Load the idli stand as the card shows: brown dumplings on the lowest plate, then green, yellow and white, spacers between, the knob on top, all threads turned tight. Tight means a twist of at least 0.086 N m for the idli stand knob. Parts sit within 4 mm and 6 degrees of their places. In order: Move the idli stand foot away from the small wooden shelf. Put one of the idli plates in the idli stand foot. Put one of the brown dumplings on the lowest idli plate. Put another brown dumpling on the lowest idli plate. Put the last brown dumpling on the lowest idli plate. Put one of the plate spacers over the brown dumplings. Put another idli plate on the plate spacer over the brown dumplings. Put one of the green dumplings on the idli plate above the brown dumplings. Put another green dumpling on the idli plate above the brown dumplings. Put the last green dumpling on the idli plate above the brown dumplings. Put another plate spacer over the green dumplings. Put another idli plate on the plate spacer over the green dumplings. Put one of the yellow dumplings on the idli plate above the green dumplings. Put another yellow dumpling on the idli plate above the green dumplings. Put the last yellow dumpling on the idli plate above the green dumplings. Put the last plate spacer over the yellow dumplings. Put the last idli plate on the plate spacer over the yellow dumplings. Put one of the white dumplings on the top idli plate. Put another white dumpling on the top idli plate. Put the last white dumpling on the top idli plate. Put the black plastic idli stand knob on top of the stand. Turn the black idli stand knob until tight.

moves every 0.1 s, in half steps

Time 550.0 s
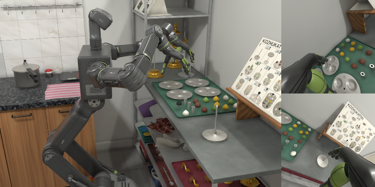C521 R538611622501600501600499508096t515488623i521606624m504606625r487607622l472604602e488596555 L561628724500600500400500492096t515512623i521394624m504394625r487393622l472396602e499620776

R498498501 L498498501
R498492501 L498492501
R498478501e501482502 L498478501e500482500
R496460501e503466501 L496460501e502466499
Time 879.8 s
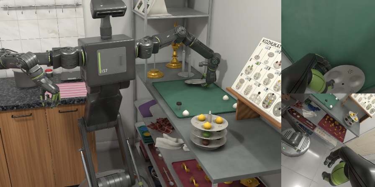C521 R391636582478597496596522516018t515531624i523563626m506563625r490540566l479539560e327596627 L605681777470549582483413546027t515474624i524432625m506432625r490460566l479461559e557593755

L498494505
L497496503503500501500
L496498501
hold
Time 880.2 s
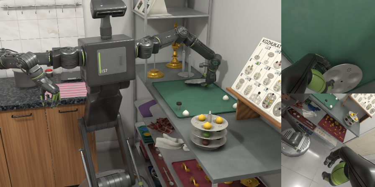C521 R391636582478597496596522516018t515531624i523563626m506563625r490540566l479539560e327596627 L605680778469545584484411542026t515474624i524433625m506432625r490460566l479461559e558593754

hold
L499500503484500493500t500497501i500499501m500505500
L496504506470500488500i500499500
L493506509465500488500t500496500m500502500
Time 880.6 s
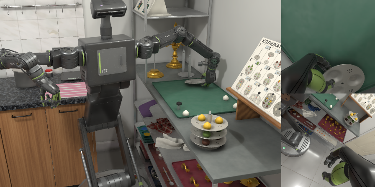C521 R391636582478597496596522516018t515531624i523563626m506563625r490540566l479539560e327596627 L605681779471555579481416551024t515472625i524432626m506435626r490460566l479461559e555593757

L495506508470502488500t500495500m500498500
L498504505482500492500t500493498i500505499m500504498
Lt501484495i499510498m500510496r500500497l500500498
Lt503477490i498514496m500515494l501500497
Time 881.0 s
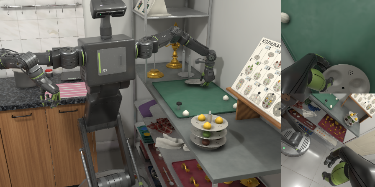C521 R391636582478597496596522516018t515531624i523563626m506563625r490540566l479539560e327596627 L604683780475567570477426563012t515463623i524436624m506438624r490460565l479461559e550594762

Lt502482492m500511496r500500497
Lm500506498r500500497l501499497
Lt501489495i499506498m499507497r500500497
Lt501487494i499508498m499509497l500500498
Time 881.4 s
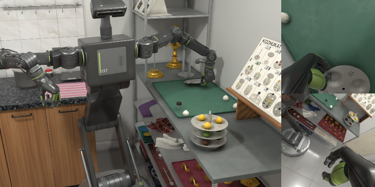C521 R391636582478597496596522516018t515531624i523563626m506563625r490540566l479539560e327596627 L604683780475567570477426563000t516455620i522442623m506443622r490460561l479460555e550594762

L499496498503500501500t501486494m499510496r500500497l500500498
L502492493508500503500i499509498l500500498
L504488488516500507500t502484493m500510496r500499497l500499498
L505482481524500508500i499509497m500511496l500499498
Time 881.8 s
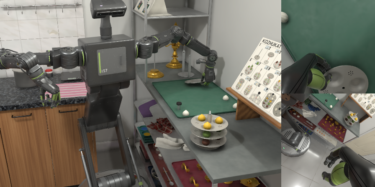C521 R391636582478597496596522516018t515531624i523563626m506563625r490540566l479539560e327596627 L605682779473563573479422559000t516456621i522443624m505444623r490460558l479460553e552593760

L508476476530500510500t502482492i499510497
L507466474532500511500t501481491i499510496r499499499l500499499
L507462474530500512500
L505466479525500510500t501479490i499511496m499511494r500499499l500499499
